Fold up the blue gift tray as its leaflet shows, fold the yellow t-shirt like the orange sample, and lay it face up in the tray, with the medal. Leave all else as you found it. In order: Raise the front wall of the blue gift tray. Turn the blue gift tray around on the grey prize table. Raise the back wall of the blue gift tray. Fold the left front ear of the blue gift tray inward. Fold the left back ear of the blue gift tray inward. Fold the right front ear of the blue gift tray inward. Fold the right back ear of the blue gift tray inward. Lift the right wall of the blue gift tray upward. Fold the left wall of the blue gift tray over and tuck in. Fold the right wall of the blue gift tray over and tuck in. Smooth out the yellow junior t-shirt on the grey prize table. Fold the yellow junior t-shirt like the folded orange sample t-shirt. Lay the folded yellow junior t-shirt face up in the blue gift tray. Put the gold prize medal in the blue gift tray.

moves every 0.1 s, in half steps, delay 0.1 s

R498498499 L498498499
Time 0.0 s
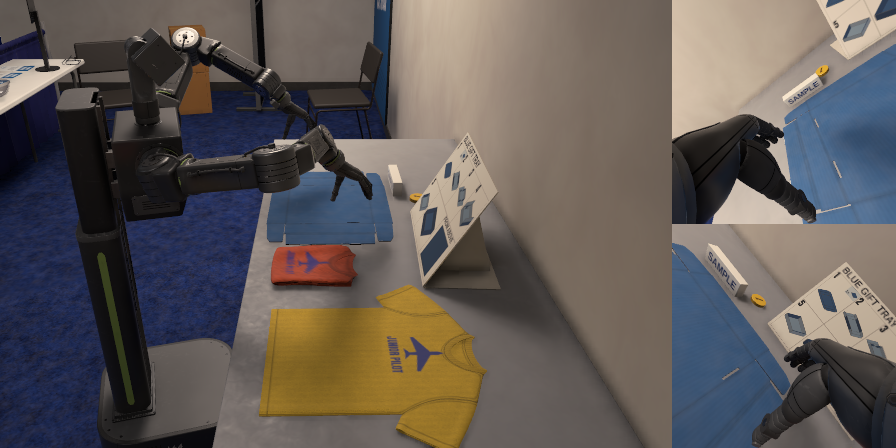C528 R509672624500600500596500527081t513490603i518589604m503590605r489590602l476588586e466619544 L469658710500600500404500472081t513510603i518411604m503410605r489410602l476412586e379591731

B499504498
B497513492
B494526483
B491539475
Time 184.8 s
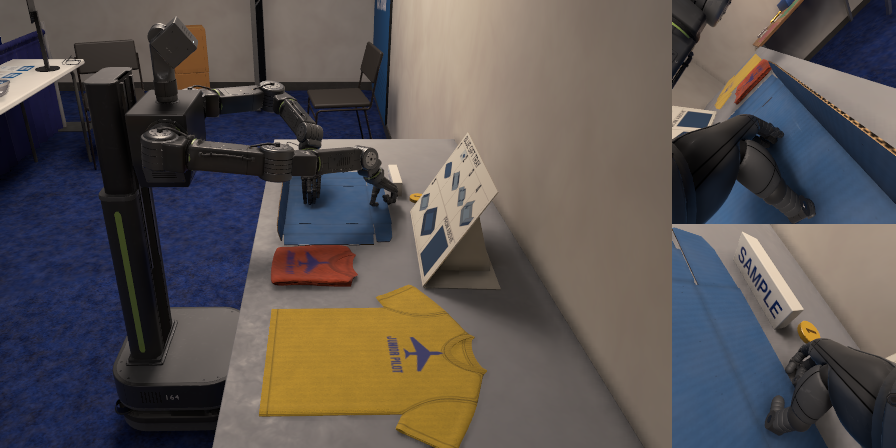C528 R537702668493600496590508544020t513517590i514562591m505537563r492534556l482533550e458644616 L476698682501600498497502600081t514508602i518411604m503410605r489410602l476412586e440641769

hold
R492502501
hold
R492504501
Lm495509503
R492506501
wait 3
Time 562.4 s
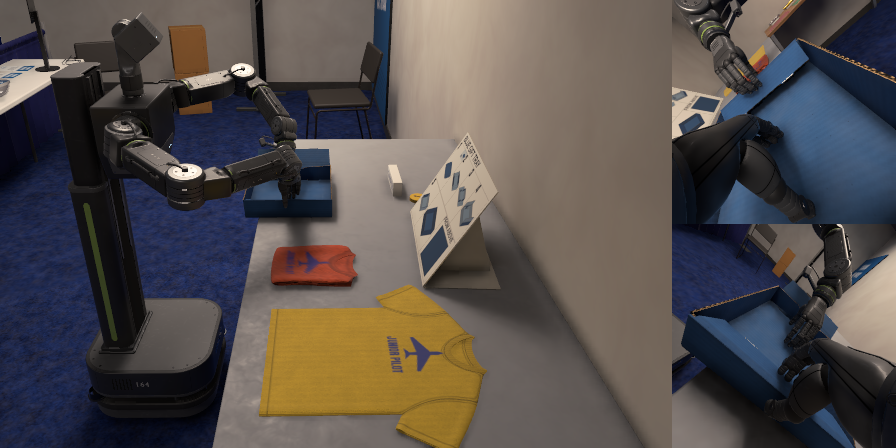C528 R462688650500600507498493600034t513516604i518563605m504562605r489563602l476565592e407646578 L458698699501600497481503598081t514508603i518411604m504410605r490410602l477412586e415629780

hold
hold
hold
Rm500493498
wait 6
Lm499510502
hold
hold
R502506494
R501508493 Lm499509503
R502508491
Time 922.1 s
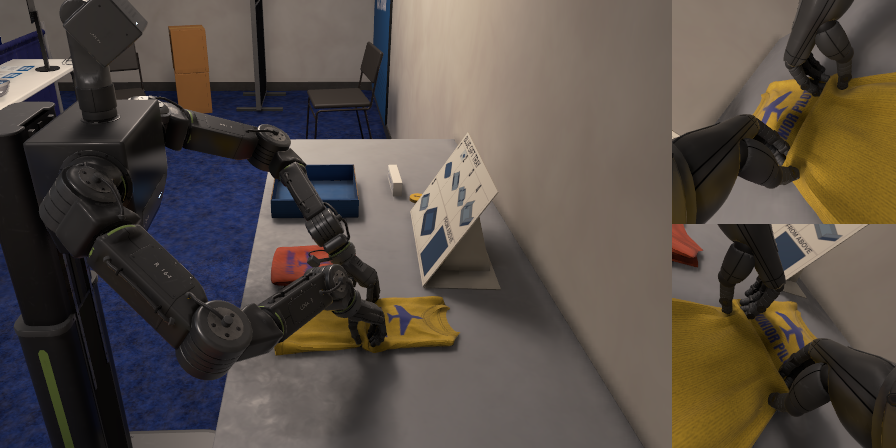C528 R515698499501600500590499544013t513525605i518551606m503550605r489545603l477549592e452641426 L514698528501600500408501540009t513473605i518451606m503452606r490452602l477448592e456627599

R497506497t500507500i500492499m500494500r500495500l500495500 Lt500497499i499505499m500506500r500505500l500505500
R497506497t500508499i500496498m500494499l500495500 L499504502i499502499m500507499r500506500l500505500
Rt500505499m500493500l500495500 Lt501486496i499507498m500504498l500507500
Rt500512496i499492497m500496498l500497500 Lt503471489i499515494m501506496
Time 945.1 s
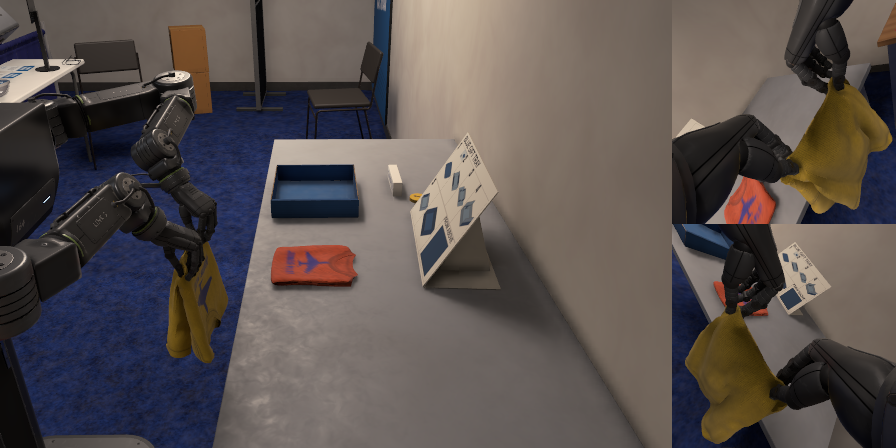C528 R428648486500600500590500543001t514531605i518545606m508545606r489538602l477540592e392602400 L427647516501600500409501542000t515468605i519455606m507456606r490462602l477460592e400594601

hold
hold
hold
hold
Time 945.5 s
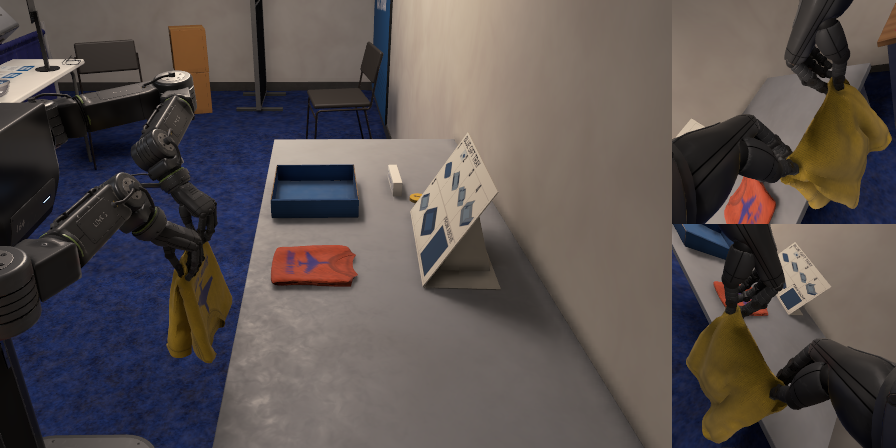C528 R428648486500600500590500543001t514531605i518545606m508545606r489538602l477540592e392602400 L427647516501600500409501542000t515468605i519455606m507456606r490462602l477460592e400594601

hold
hold
hold
hold
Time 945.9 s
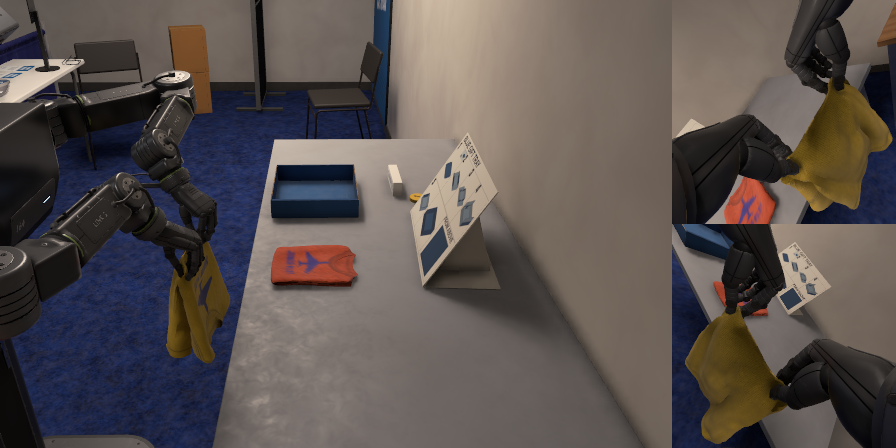C528 R428648486500600500590500543001t514531605i518545606m508545606r489538602l477540592e392602400 L427647516501600500409501542000t515468605i519455606m507456606r490462602l477460592e400594601

hold
hold
R493518502 L493518502
R489538504500498500500 L487538503500498500500
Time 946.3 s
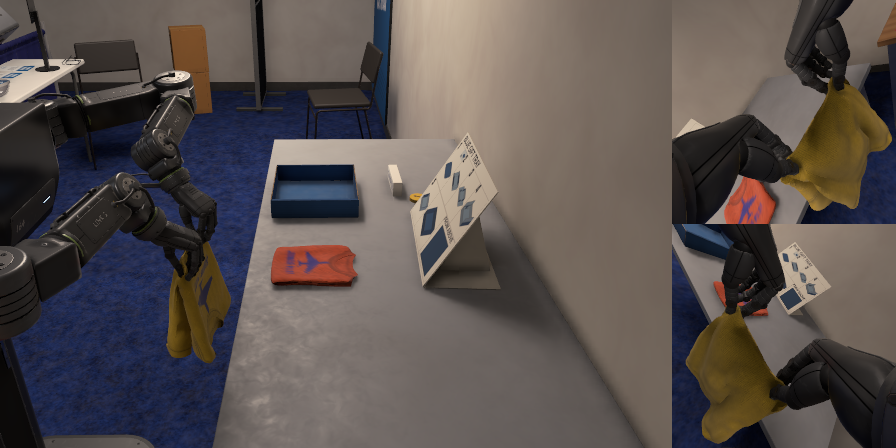C528 R428648486500600500590500543001t514531605i518545606m508545606r489538602l477540592e392602400 L427648516501600500409501542000t515468605i519455606m507456606r490462602l477460592e400594601

R486552507500496500500 L483552504500496500500
R488556505 L483556504499496502500
R491556505 L488556505
R495558503 L492558504
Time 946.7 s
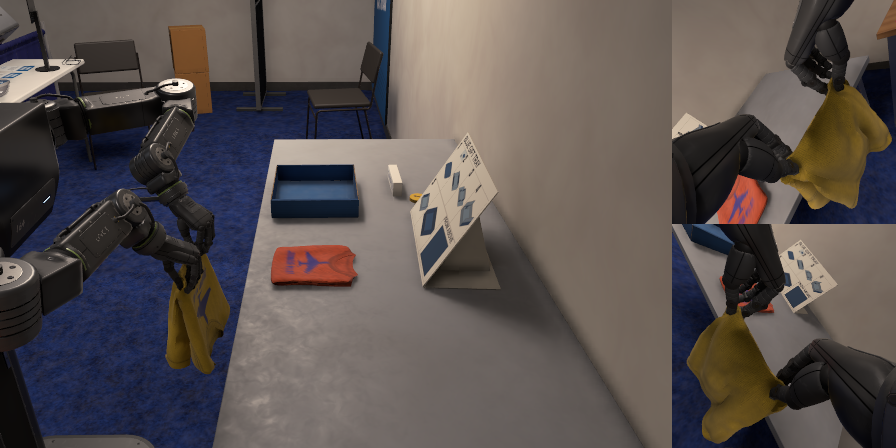C528 R426657486500600500590500544001t514531605i518545606m508545606r489538602l477540592e392607401 L425656516500600500409500541000t515468605i519455606m507456606r490462602l477460592e401599601

R497558503 L497558503e501534496
R499558502 L499558502e502528494
R499556502 L500558503
R499558502 L499558502
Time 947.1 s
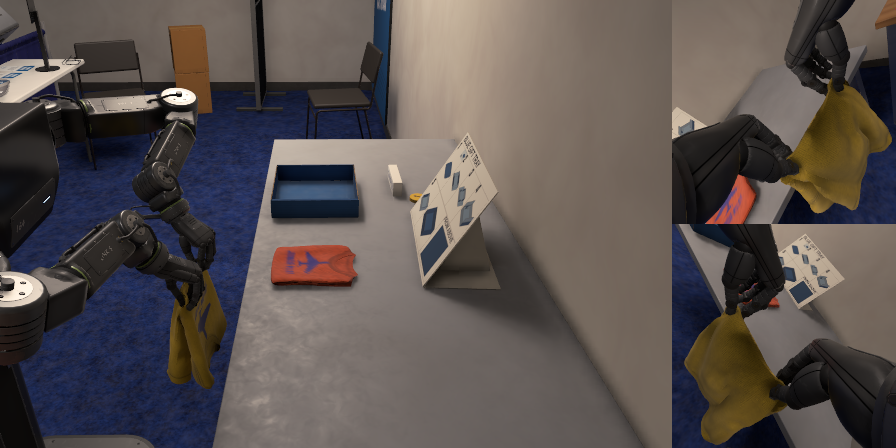C528 R426667487500600500590500544001t514531605i518545606m508545606r489538602l477540592e392612402 L425667517500600500409500540000t515468605i519455606m507456606r490462602l477460592e401605601

R499558502e501526508 L497558503
R499558502 L497556503
R499556502 L499558504
R500556503 L500558503
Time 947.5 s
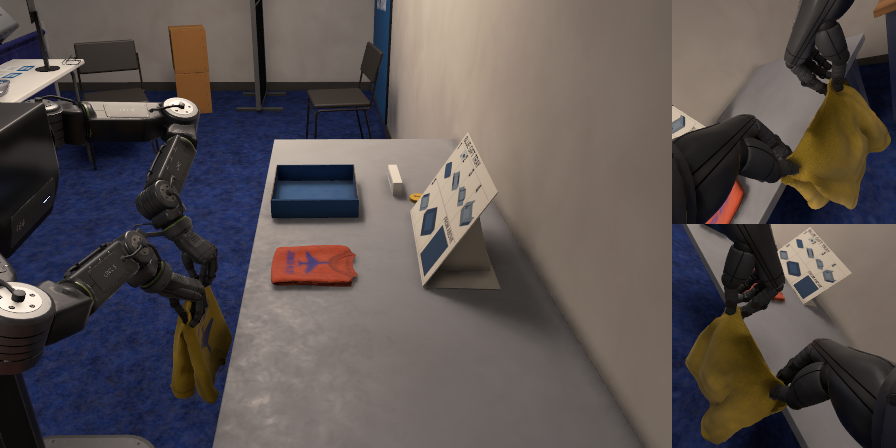C528 R426677487500600500590500544001t514531605i518545606m508545606r489538602l477540592e392617403 L425677517500600500409500540000t515468605i519455606m507456606r490462602l477460592e401611600

R510554503 L510554503
R519550503 L519550503e502520488
R527548502 L527548505e503516487
R532544503 L532546503e503518487
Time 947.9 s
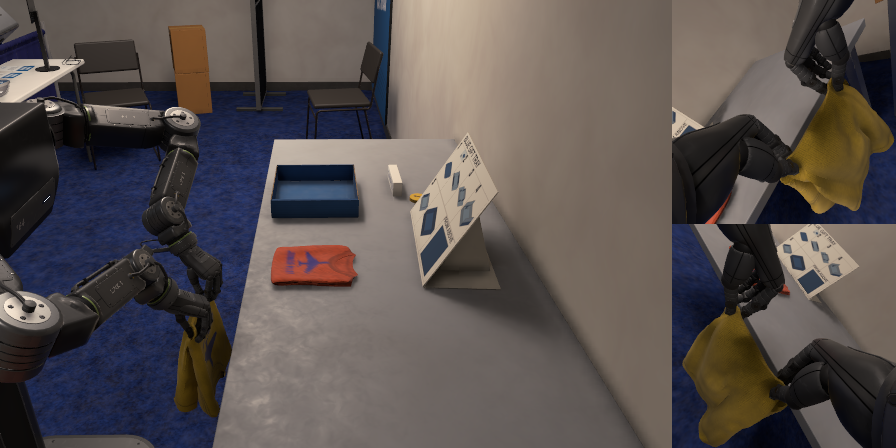C528 R428687488500600500590500544001t514531605i518545606m508545606r489538602l477540592e392622405 L427687517500600500409500540000t515468605i519455606m507456606r490462602l477460592e400617599

R539534504 L539534504
R547520503 L547522503
R554510501 L554510504
R552508499e521492522 L553508502
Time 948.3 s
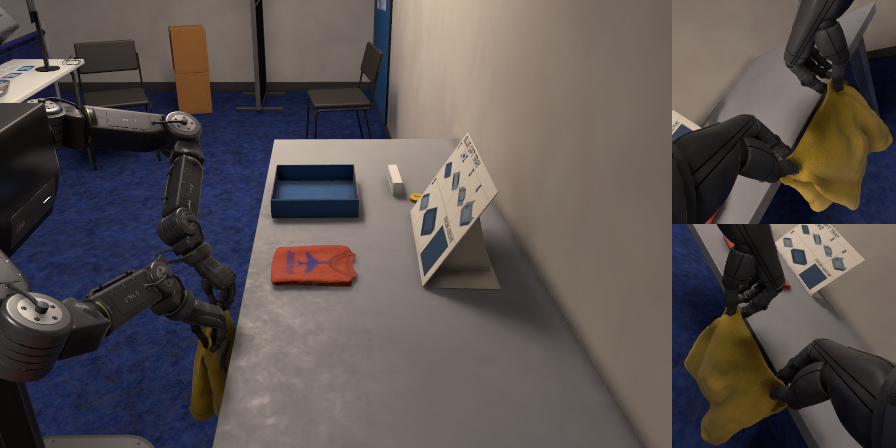C528 R436693488500600500590500544001t514531605i518545606m508545606r489538602l477540592e393625408 L435693518500600500409500540000t515468605i519455606m507456606r490462602l477460592e401619597

R537504499 L537502502
L517500501
L504498501501500498500
hold
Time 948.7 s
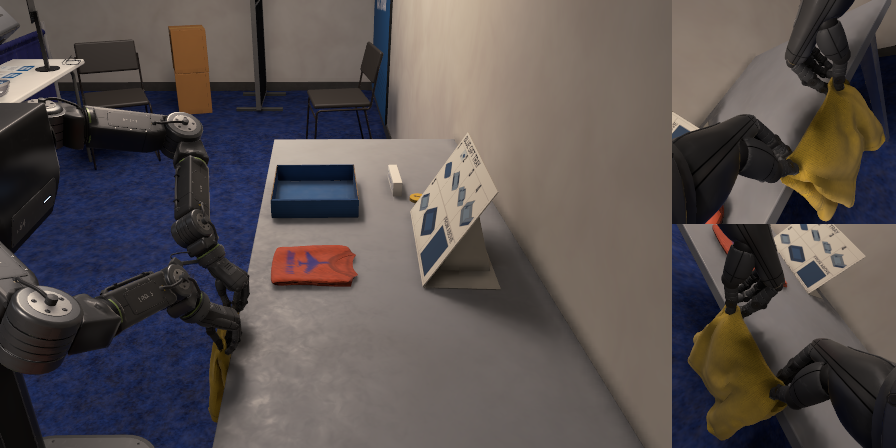C528 R442694488500600500590500544001t514531605i518545606m508545606r489538602l477540592e396624410 L441694518500600500409500540000t515468605i519455606m507456606r490462602l477460592e402619595

L497498500
hold
hold
hold
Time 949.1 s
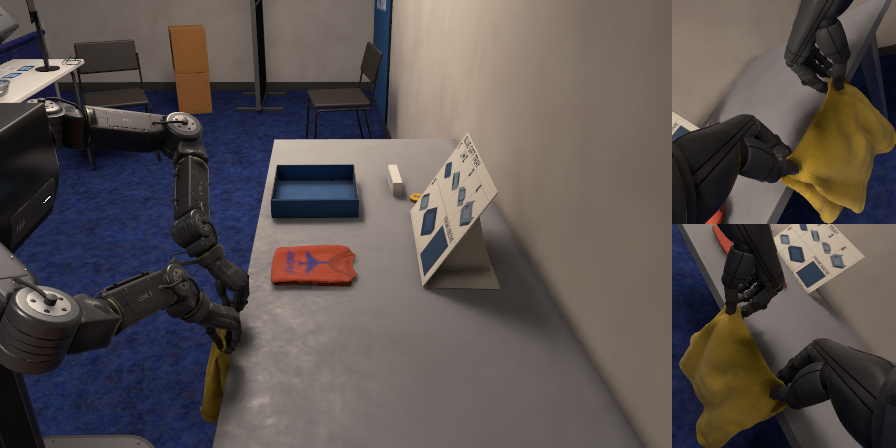C528 R442694488500600500590500544001t514531605i518545606m508545606r489538602l477540592e396624410 L441694518500600500409500540000t515468605i519455606m507456606r490462602l477460592e402619595

hold
hold
hold
hold
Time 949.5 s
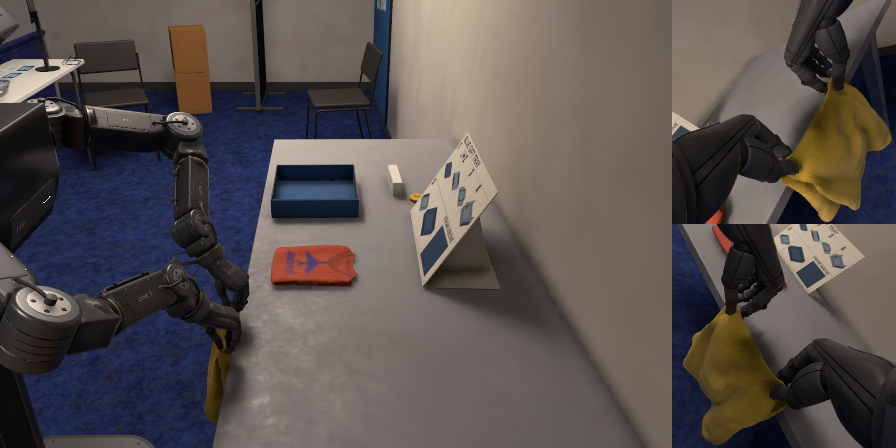C528 R442694488500600500590500544001t514531605i518545606m508545606r489538602l477540592e396624410 L441694518500600500409500540000t515468605i519455606m507456606r490462602l477460592e402619595

hold
R507498501 L507498501
R517498501 L517498501
R524498502 L524498502
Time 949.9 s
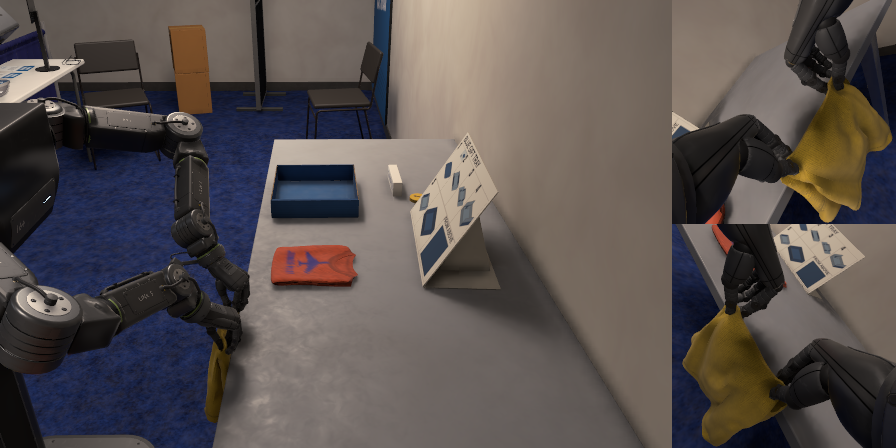C528 R443694488500600500590500544001t514531605i518545606m508545606r489538602l477540592e396624411 L442693518500600500409500541000t515468605i519455606m507456606r490462602l477460592e402619595

R527498502 L526500500
R526498500 L526498500
R526498500 L526498500e507492488
R526500500 L526498500e507492488
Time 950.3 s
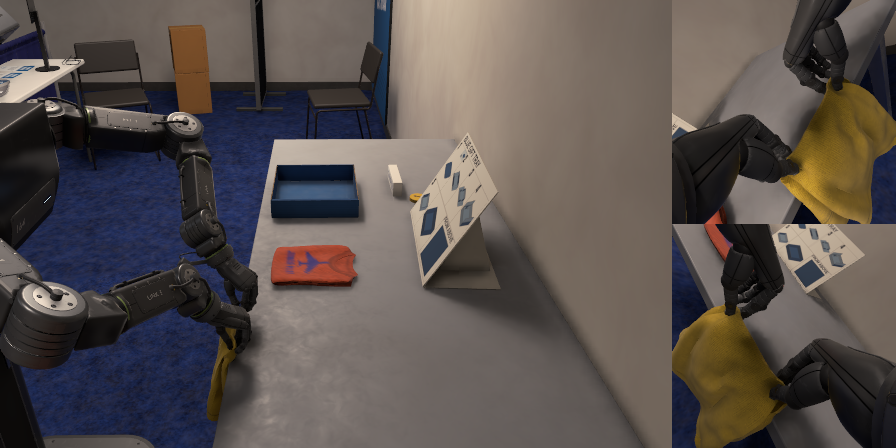C528 R448693488500600500590500544001t514531605i518545606m508545606r489538602l477540592e398623413 L447693518500600500409500540000t515468605i519455606m507456606r490462602l477460592e403618593

R526500500 L526498500e507492488
R526500500 L526500500e506494489
R526498500 L526498503
R526498500 L524498502
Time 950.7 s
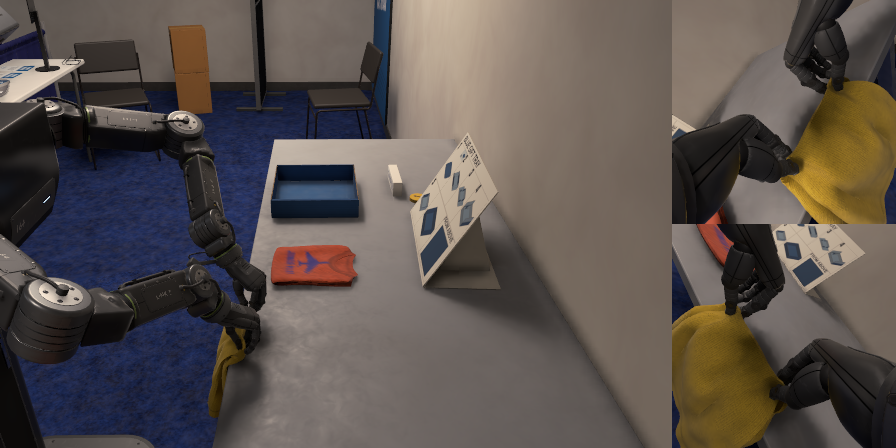C528 R452694488500600500590500544001t514531605i518545606m508545606r489538602l477540592e399623414 L451694518500600500409500540000t515468605i519455606m507456606r490462602l477460592e404617592

R526498500 L526498503
R526498500 L526498500
R526498500 L526498500
R526498500 L526500500
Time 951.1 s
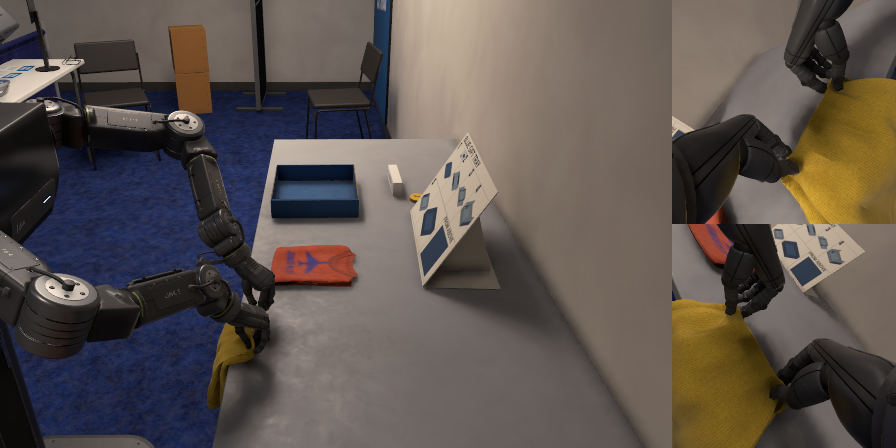C528 R457694489500600500590500544001t514531605i518545606m508545606r489538602l477540592e400622416 L456693518500600500409500540000t515468605i519455606m507456606r490462602l477460592e405616590

R526498500 L526500500
R526498500 L526498500
R524498499 L524498502
R524498499 L524498502
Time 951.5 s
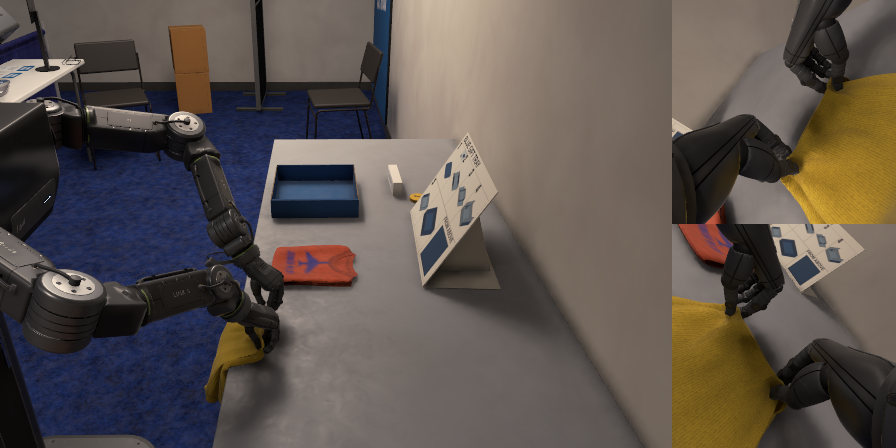C528 R462694489500600500590500544001t514531605i518545606m508545606r489538602l477540592e402622419 L461694518500600500409500540000t515468605i519455606m507456606r490462602l477460592e406616588

R523498501 L523498501
R517498501 L517498501
hold
hold
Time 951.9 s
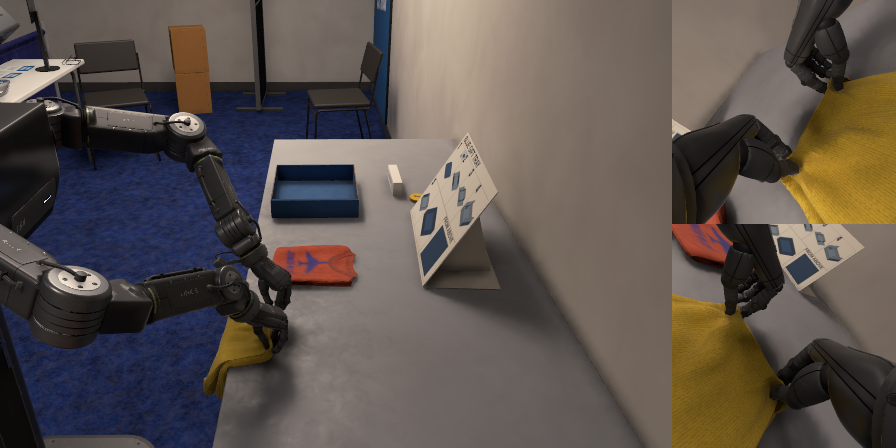C528 R466694489500600500590500544001t514531605i518545606m508545606r489538602l477540592e403622421 L465694519500600500409500540000t515468605i519455606m507456606r490462602l477460592e407616586

hold
hold
hold
hold
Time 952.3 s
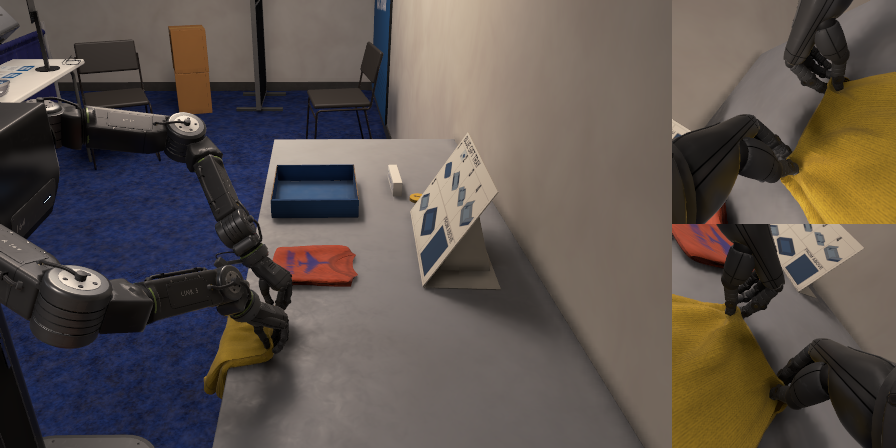C528 R466693489500600500590500544001t514531605i518545606m508545606r489538602l477540592e403622421 L465693519500600500409500540000t515468605i519455606m507456606r490462602l477460592e407616585

hold
hold
R507498501 L507498501
R516498500 L516498500
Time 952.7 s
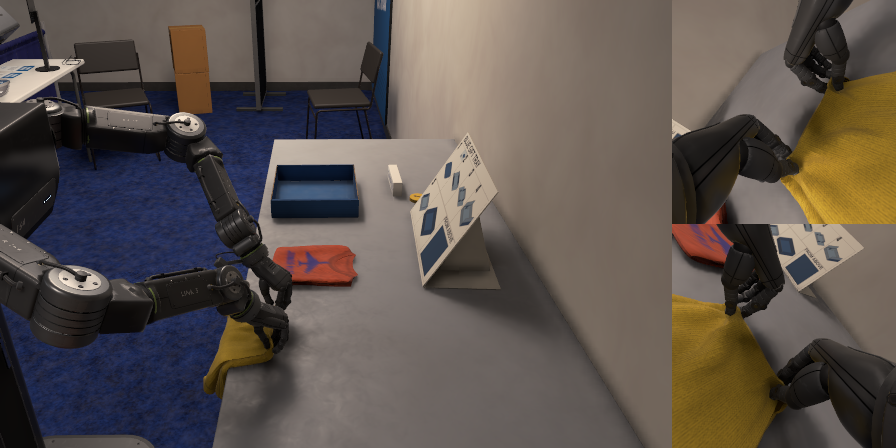C528 R466694489500600500590500544001t514531605i518545606m508545606r489538602l477540592e403622421 L465694519500600500409500540000t515468605i519455606m507456606r490462602l477460592e407616585

R524498499499500502500e513492521 L523498501e508494481
R526500500e512490520 L524500502
R526498500 L524498502
R526498500 L526498500
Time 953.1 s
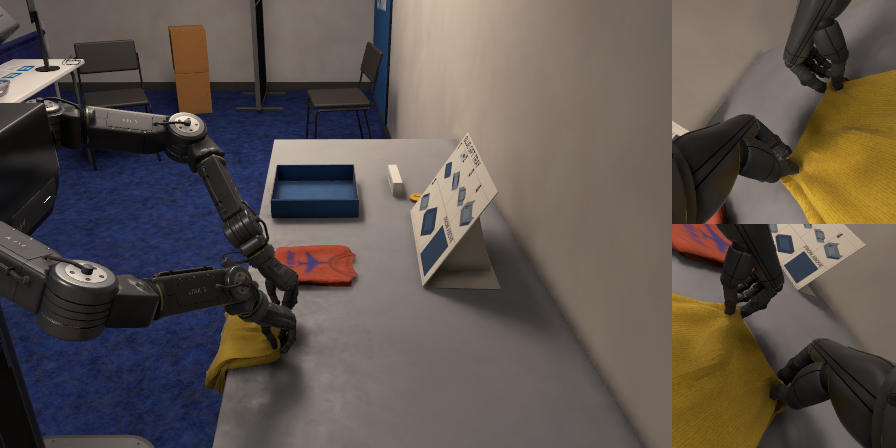C528 R470694489500600500590501544001t514531605i518545606m508545606r489538602l477540592e405621423 L469694519500600500409500540000t515468605i519455606m507456606r490462602l477460592e408615583

R524498499 L524498502
R524498499 L524498502
R523498501 L524498502
R526498500 L526498500
